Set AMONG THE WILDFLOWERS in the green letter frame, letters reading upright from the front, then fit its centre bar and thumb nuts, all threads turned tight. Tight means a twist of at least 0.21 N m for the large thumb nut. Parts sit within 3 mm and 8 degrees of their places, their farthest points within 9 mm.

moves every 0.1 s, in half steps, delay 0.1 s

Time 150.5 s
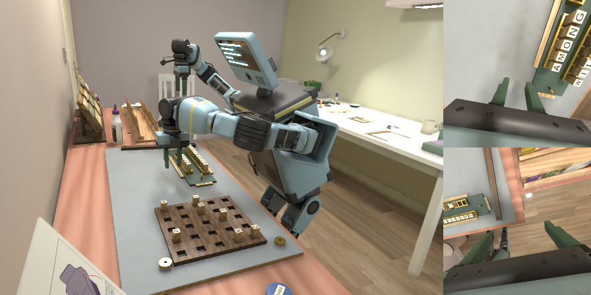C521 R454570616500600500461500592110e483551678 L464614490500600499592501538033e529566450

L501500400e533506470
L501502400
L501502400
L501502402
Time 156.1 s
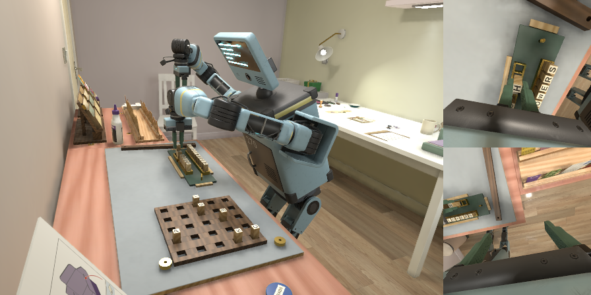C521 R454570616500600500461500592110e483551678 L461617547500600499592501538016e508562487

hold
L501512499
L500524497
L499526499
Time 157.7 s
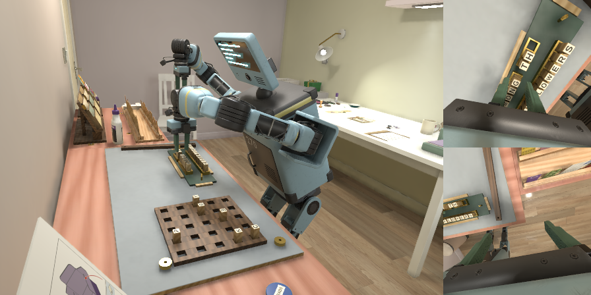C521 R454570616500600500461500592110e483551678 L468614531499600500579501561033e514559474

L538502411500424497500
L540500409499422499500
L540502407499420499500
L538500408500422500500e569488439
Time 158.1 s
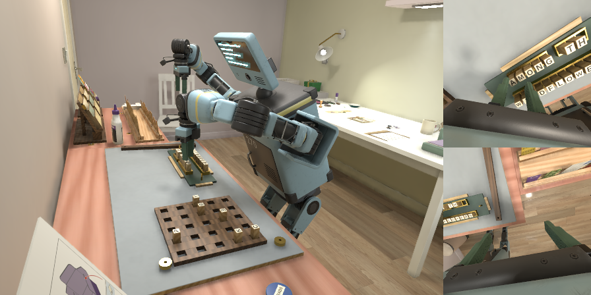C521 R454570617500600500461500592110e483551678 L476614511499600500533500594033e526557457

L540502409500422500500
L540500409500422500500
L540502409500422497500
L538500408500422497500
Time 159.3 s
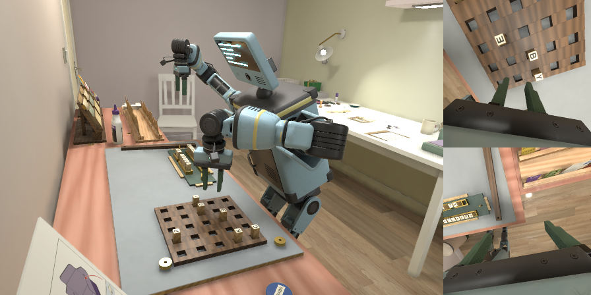C521 R454570616500600500461500592110e483551678 L502615451500600500401500512033e574562429

L537506415499430499500
L528512435499446499500
L518514456499466501500
L508510477500484500500
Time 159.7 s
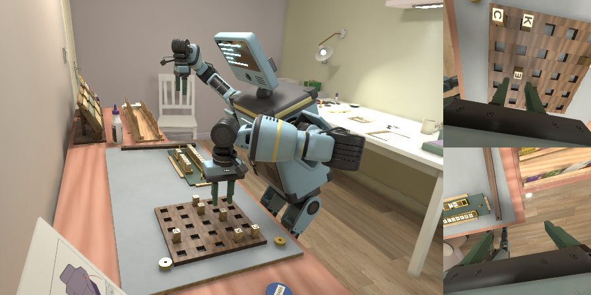C521 R454570616500600500461500592110e483551678 L509617435500600500406500466033e584568427

L501504493499494499500
hold
hold
L501516501
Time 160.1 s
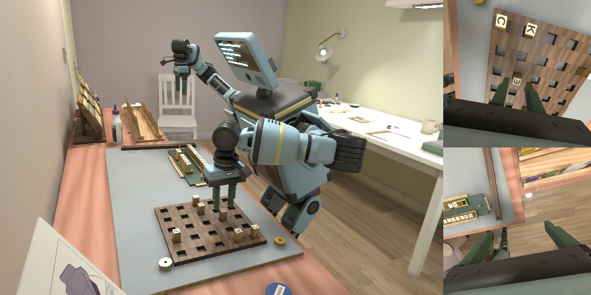C521 R454570617500600500461500592110e483551678 L510618433500600499408500461033e586569426

L501530501
L500532500
L500524500501502501467
L500514500
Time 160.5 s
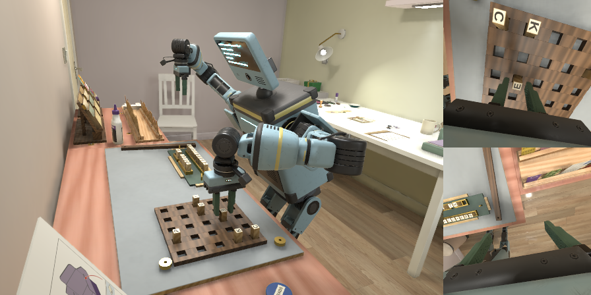C521 R454570616500600500461500592110e483551678 L510623433500600499408500461033e586571426

L499504501500500500500
hold
L500496500
L500480500
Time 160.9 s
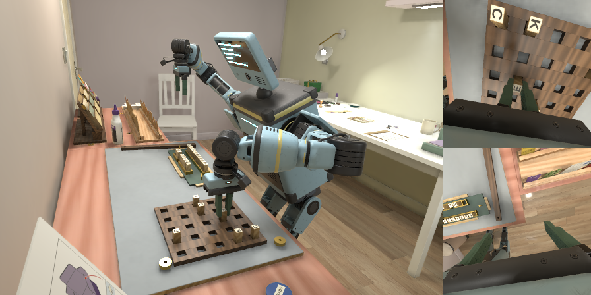C521 R454570616500600500461500592110e483551678 L510625434500600499408500462016e586571426

L500460500
L497436506500506500500
L494418514500512500500
L484416533500524500500
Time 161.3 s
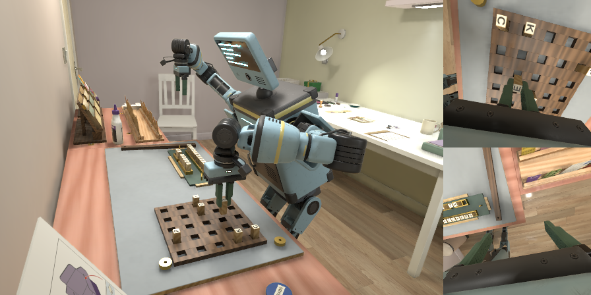C521 R454570616500600500461500592110e483551678 L510614434500600499406500465016e585569426

L475428557500538500500
L466454576500554500500e458460514
L460480591500564500500e449462517
L458494596500570500500
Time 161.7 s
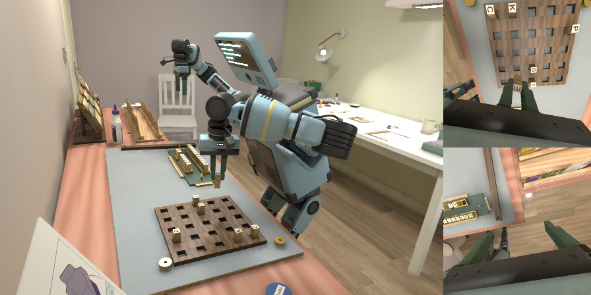C521 R454570616500600500461500592110e483551678 L504601448500600499400500497016e578561429

L459498598503574500500
L458498596503574500500
L458498596501574501500
L458498596500574500500e429478534
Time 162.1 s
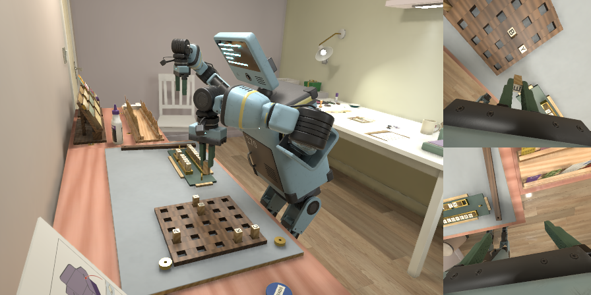C521 R454570616500600500461500592110e483551678 L495600469500600500414500551016e564556433

L460498596500574500500
L460496596501574501500
L459498595501572501500
L458496596500574500500
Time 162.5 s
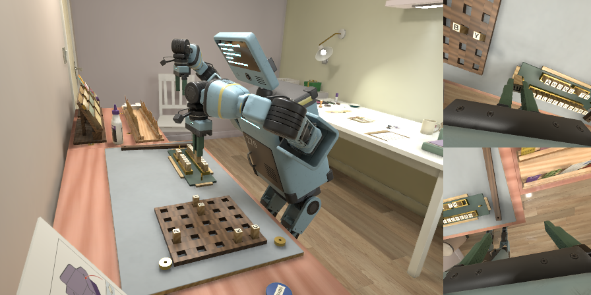C521 R454570617500600500461500592110e483551678 L486599490500600499454500589016e548552442

L458498596500574500500e426494559
L459498595501574501500e432496562
L459496595501574501500e434502566
L459498595500574500500e435508571
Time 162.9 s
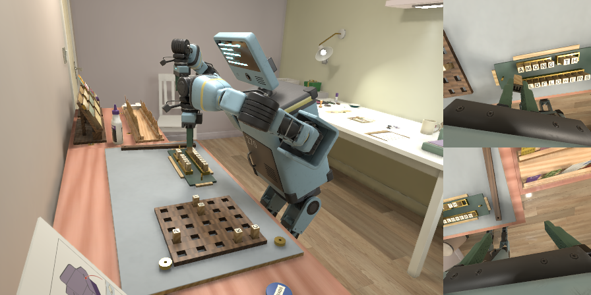C521 R454570617500600500461500592110e483551678 L477599511500600500509500600016e532551455

L459498595500574500500e439506578
L459496595501574501500
L460498596501574501500
L459500595501570501500
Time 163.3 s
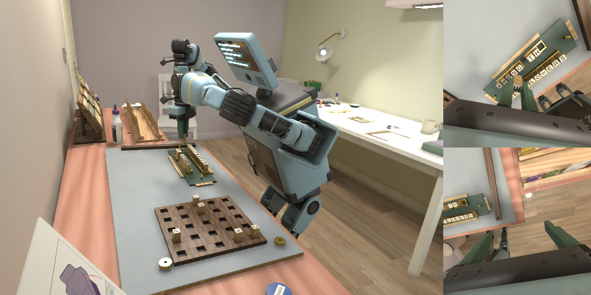C521 R454570616500600500461500592110e483551678 L468598532500600500561500579016e518553472

L459508592500564503500
L466530576500552503500
L476552555500538500500
L487556527500524500500
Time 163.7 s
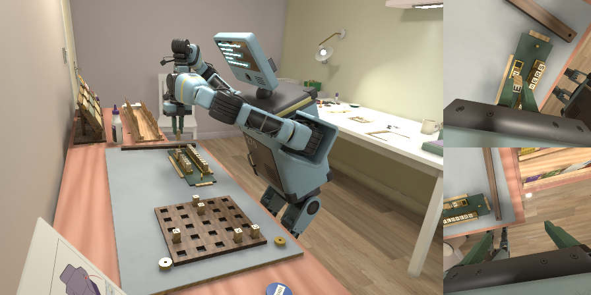C521 R454570617500600500461500592110e483551678 L460602550500600499589500546016e509557491

L496548507501512501500
L501538499
L501534499500500500500
L500530500
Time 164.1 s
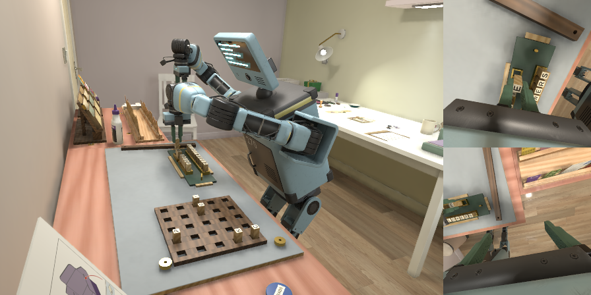C521 R454570616500600500461500592110e483551678 L459612552500600500593500538016e506563493

L500526500
L500514500
hold
L500500500
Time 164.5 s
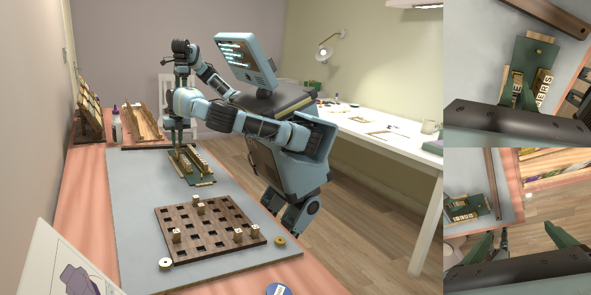C521 R454570616500600500461500592110e483551678 L459617553500600500592500538016e506566492

hold
L500502500
L500512500
L499524499
L499526499
L500520500500500500517
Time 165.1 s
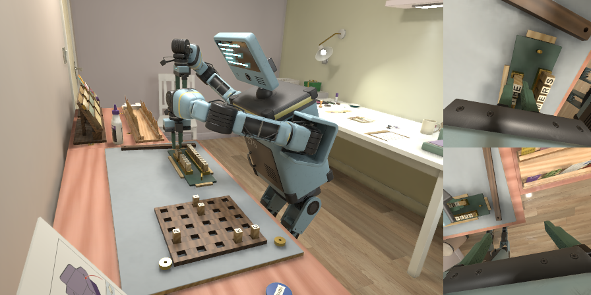C521 R454570616500600500461500592110e483551678 L459619553500600500593500538016e505567492

L501512499
hold
L500500500
hold
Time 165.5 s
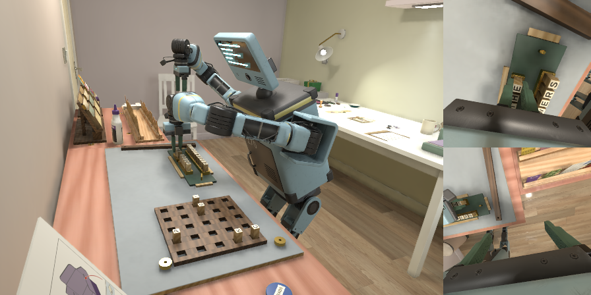C521 R454570617500600500461500592110e483551678 L459622552500600500593500538016e505569491

hold
hold
hold
L500496500
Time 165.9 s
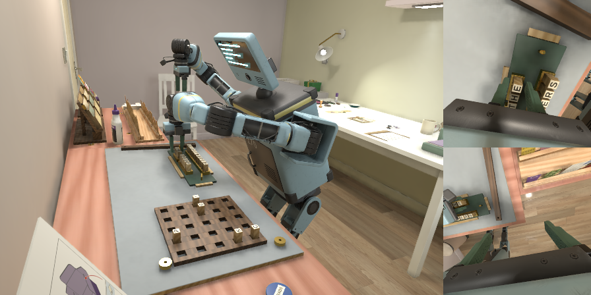C521 R454570616500600500461500592110e483551678 L459622552500600500593500538033e505569492

L500476500
L500456500
L500450500
L500456500
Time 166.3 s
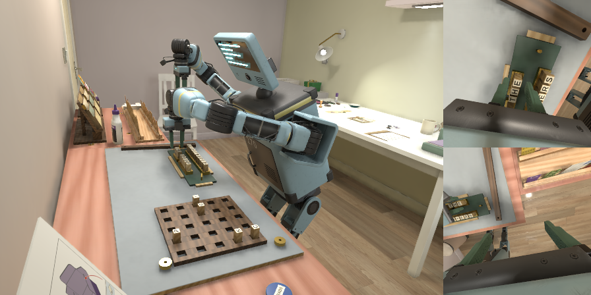C521 R454570616500600500461500592110e483551678 L459617552500600500592500538033e506566492

L500472500
hold
hold
hold
B498497500
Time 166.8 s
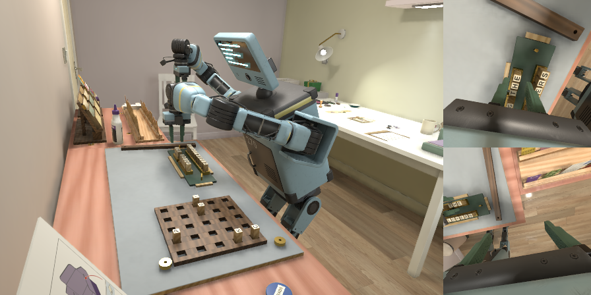C521 R454570616500600500461500592110e483551678 L459611552500600500592500538033e506563493

B496491500
B493485500
B489479499
B487474499
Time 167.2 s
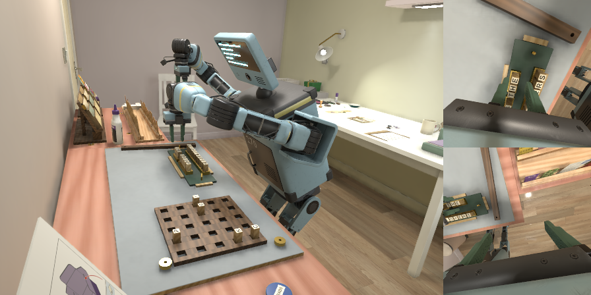C521 R455570620500600500461500592110e483551682 L459611556500600500592500538033e507563497

B485470500
B483467500
B483466499
B483465499
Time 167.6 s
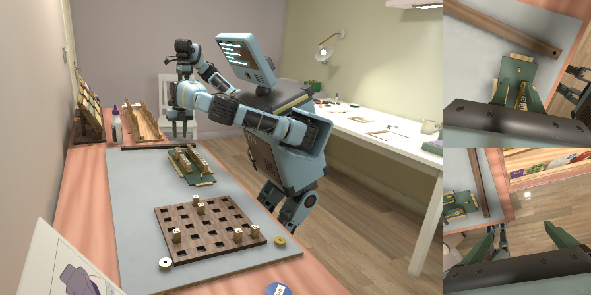C521 R456570634500600500462500592110e485551696 L460611570500600500593500538033e507563511

B483466499
B484468500
B485471500
B487475499
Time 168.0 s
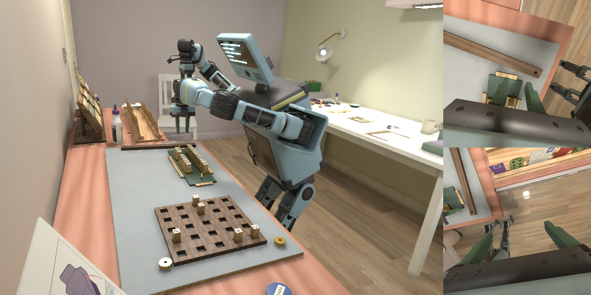C521 R457570652500600500462500592110e486551713 L461611588500600499593500538033e508563528

B490480499
B493485500
B496491500
hold
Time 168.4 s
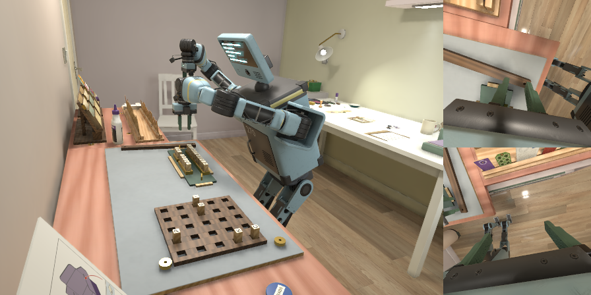C521 R458570663500600500462500592110e487551723 L462611599500600499593501538033e509563538

hold
L503504494500492500500 B500500500
L506508494500482500500
L506510494500472500500
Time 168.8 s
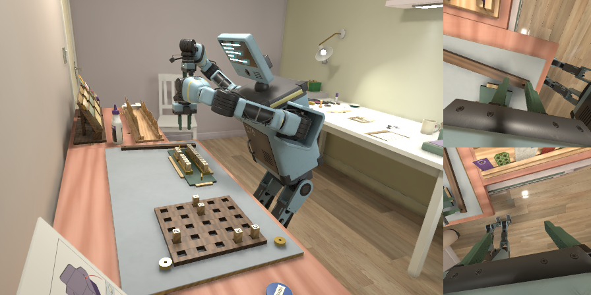C521 R458570663500600500462500592110e487551724 L462611598500600499592500540033e509563539

L507510493500466500500
L506510492500464500500
L506508492500464500500
L506508494500462500500
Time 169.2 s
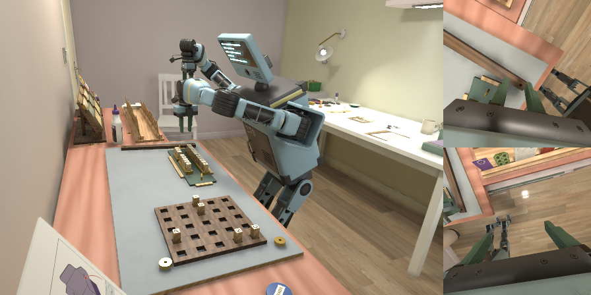C521 R458570663500600500462500593110e487551724 L463614597500600499580501560033e510563537

L506510494500462500500
L506510494500464500500
L507510493500464500513
L506510492500462500500
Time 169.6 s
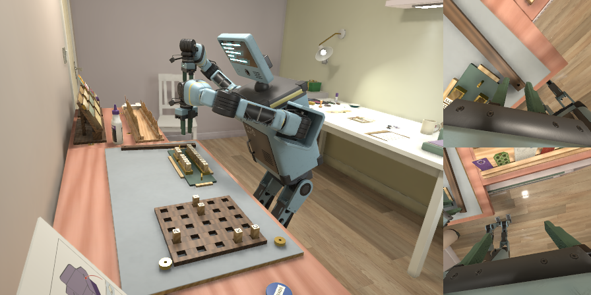C521 R458570663500600500462500593110e487551724 L465616596500600499560501580033e510563535

L504510493500464500500
L506510494500464500500
L506510494500464500500
L506510494500462500500
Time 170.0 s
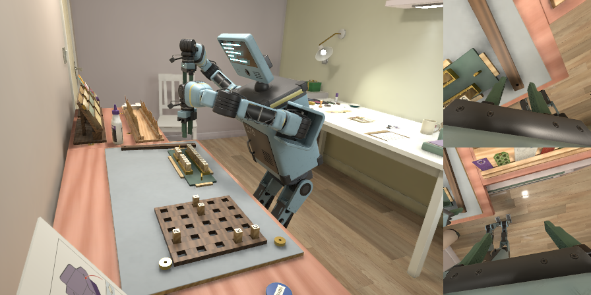C521 R458570663500600500462500592110e487551724 L466618595500600500538501592046e511563532

L506510494500462500500
L504512496500464500500
L503512494500464500500
L503512494500464500500
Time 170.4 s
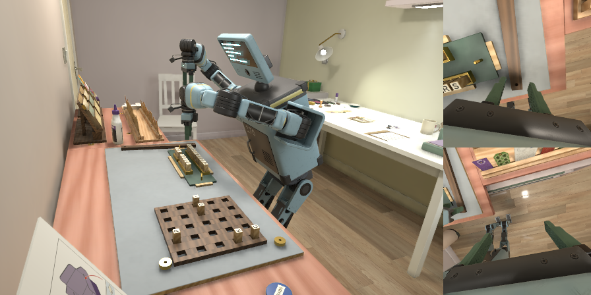C521 R458570663500600500462500592110e487551724 L467620593500600500507501600046e511562531

L504512496500464500500
L503512497500470500500
L501512499500478500500
hold
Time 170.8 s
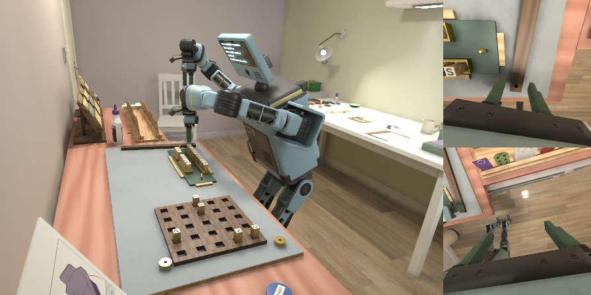C521 R458570663500600500462500592110e487551724 L468623592500600500481500598046e512562530

hold
L500500500500500500500
hold
L500502500
L499516501
L496528501
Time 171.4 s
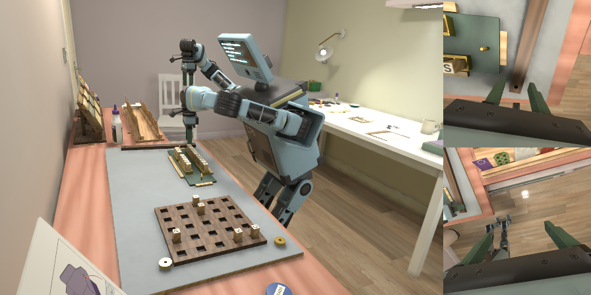C521 R458570663500600500462500592110e487551724 L468624592500600500476500597046e512563530

L497528500
L499522501
Le501496501
L500504500
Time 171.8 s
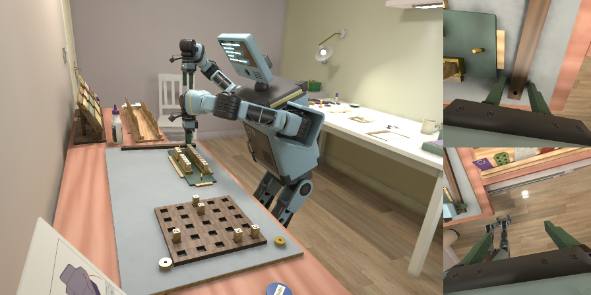C521 R458570663500600500462500592110e487551724 L467630592500600500477500597046e511566530

hold
L500502500500500500460
L500498500500500500460
L500498500500500500460
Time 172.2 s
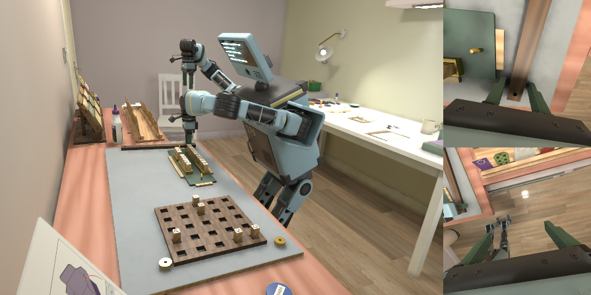C521 R458570663500600500462500592110e487551725 L467630593500600500477500597044e511565530

L500500500500500500470
hold
hold
L500484500
L500466500
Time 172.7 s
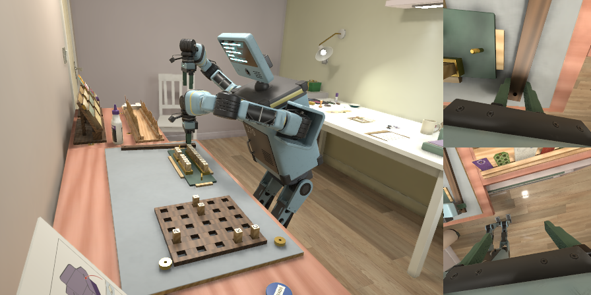C521 R458570663500600500462500592110e487551725 L467630593500600500477500597028e511565530

L501444496500502500500
L503432489500506500500
L507436470500516500500
L513452450500526500500
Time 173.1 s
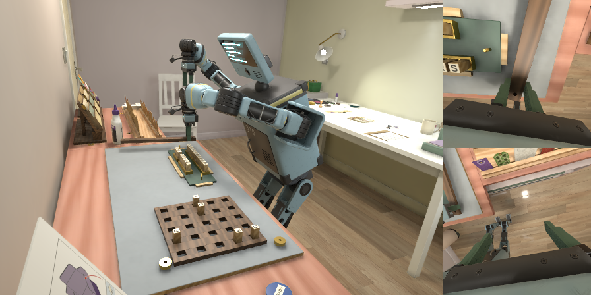C521 R458570663500600500462500592110e487551725 L468619591500600500479500598028e513560530

L516474434500534500500
L517490426500538500500
L517498424500538500500
L517500424500538500500
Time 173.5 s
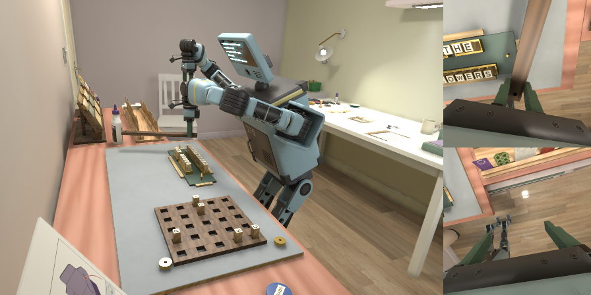C521 R458570663500600500462500592110e487551725 L471612578500600500503500600028e518558518

L518500425500538500500
L518500425500538500500
L517498424500538500500
L517500424500538500500
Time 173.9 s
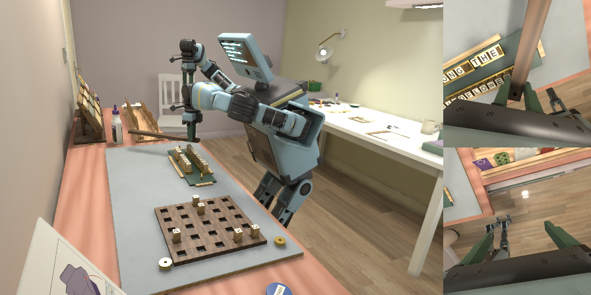C521 R458570663500600500462500592110e487551725 L475612562500600500532500595028e526561504

L518500425500538500500e544506453
L518500425500538500500
L518500425499540501500
L517500424499540501500
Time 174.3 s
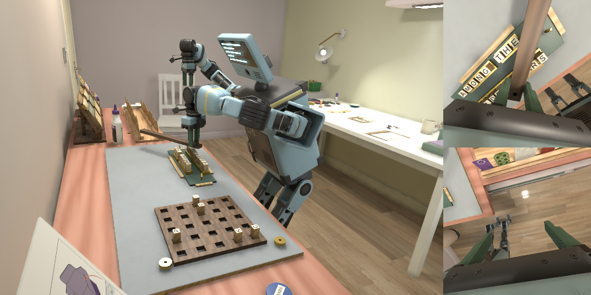C521 R458570663500600500462500592110e487551724 L478612547500600500555500584028e535564494

L517500424500538500500
L517500424500538500500
L517498424500538500500
L518498425500538500500
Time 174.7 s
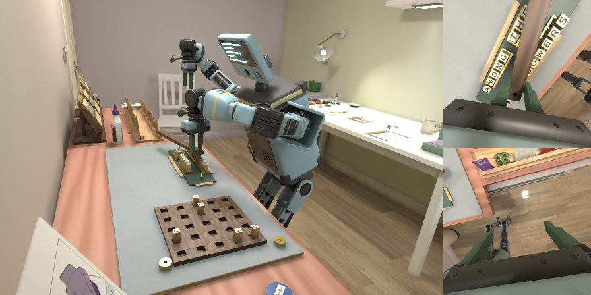C521 R458570663500600500462500592110e487551724 L482612528500600500579500561028e545567485

L518500425500532500500
L517502424499524501500e541506479
L517510426499514501500e542506480
L514520435
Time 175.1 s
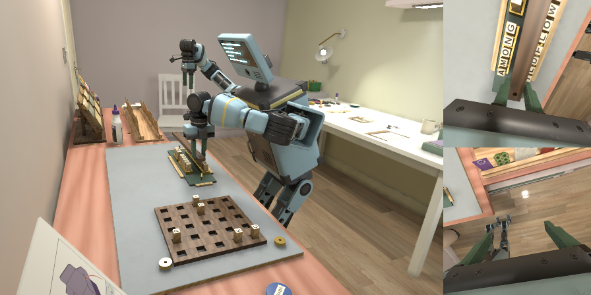C521 R458570663500600500462500592110e487551724 L486612513500600499591500542028e554570479

L508530460
L501530487
L500520500
hold
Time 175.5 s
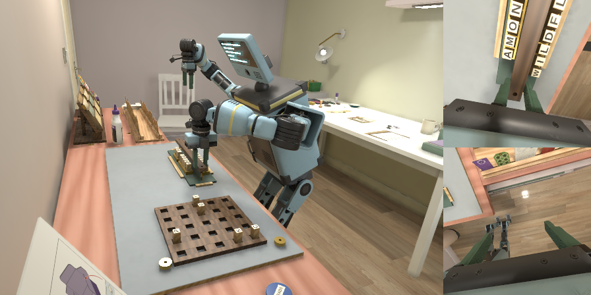C521 R458570663500600500462500592110e487551724 L488618502500600499592501538028e560573477

hold
hold
L500500503
hold
L500502503
